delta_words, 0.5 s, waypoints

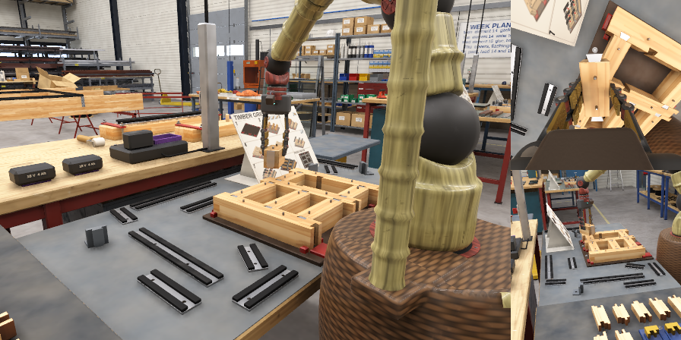R 65 262 1176, -2 100 -5, 97 1 -25, 49. Base. Camera 436, 0 27 96, 100 0 0

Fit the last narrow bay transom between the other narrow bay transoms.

R right 108 down 15 near 24 tipnear 2 cw 26 tipleft 1 close 12 B500500500
